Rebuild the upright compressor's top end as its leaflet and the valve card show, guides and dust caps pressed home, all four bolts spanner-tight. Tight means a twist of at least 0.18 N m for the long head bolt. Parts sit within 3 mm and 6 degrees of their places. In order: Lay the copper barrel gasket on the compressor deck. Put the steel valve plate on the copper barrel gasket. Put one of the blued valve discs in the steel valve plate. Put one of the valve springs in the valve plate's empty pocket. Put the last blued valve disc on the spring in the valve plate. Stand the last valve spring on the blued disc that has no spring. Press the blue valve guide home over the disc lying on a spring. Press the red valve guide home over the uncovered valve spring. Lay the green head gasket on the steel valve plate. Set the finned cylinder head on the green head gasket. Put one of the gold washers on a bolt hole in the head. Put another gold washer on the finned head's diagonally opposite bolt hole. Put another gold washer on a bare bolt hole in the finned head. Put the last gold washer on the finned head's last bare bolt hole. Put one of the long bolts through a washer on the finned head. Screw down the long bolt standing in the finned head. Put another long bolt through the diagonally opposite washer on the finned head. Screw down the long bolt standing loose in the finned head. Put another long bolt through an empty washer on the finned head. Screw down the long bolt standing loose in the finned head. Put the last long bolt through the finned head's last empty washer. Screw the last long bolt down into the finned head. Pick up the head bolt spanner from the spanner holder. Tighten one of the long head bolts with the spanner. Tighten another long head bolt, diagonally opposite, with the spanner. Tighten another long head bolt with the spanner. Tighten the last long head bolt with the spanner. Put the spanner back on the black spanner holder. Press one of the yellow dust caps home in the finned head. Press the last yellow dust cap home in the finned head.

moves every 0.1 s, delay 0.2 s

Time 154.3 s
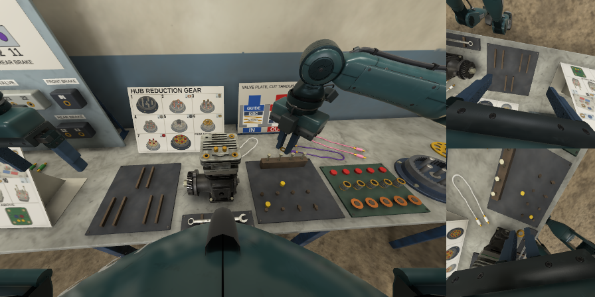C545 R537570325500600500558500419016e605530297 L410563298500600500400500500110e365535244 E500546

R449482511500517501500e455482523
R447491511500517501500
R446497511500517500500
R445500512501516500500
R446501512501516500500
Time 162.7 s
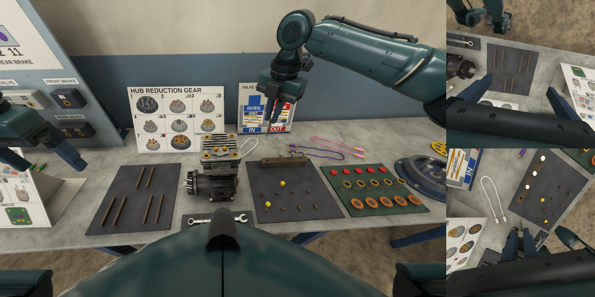C545 R533560346500600501581501441012e592522304 L410562298500600500400500500110e365535244 E500546

R466474478500461500500e479473501
R461483475500462500500e476485505
R457492473499463500500e473494508
R455497472500463500500e470497509
R454500471500463500500e468497508
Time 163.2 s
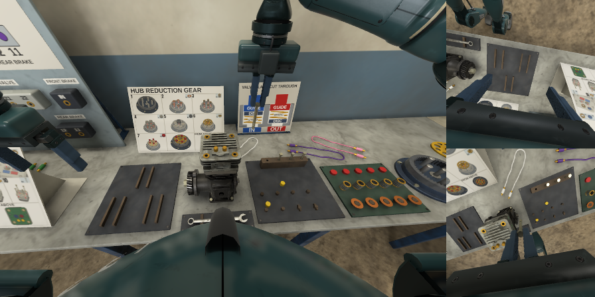C545 R516546334500600501600500507012e581510306 L410562298500600500400500500110e365535245 E500546

R454500471500464501500e467490504
R457502472500466501500e468490502
R462506475500470500500e470497503
R475512484499480500500e480506505
R489516494e493508504
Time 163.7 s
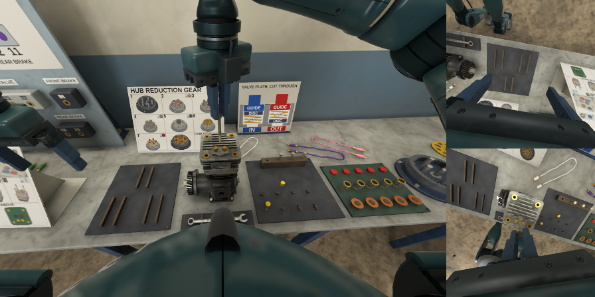C545 R493546319500600501575499566012e564507308 L410562298500600500400500500110e365535245 E500546

R499512499500498501500
hold
hold
hold
R499502501
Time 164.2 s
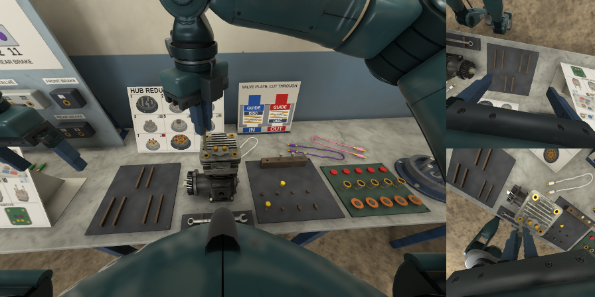C545 R488551316500600500566500575012e562509309 L410562298500600500400500500110e365535245 E500546

R499505500
R499508500
R500508500
hold
hold
